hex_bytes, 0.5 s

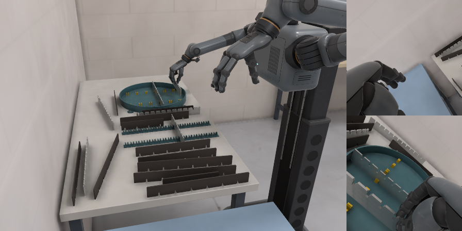R 17 622 1754, -4 100 0, -96 -4 -27, 0, tips 16 41 124, 24 56 124, 6 55 125, -14 43 57. L 167 271 759, 0 100 -1, 95 1 32, 96, tips 17 13 122, 29 -106 123, 6 -107 125, -18 -107 121. Base. Camera 725, 0 44 90, 100 0 0

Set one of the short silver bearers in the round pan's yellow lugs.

82280E87A83B7F8800FFF800800800800800800800800800800800800800800800800800800000800800800800800800800800800800800800800800800
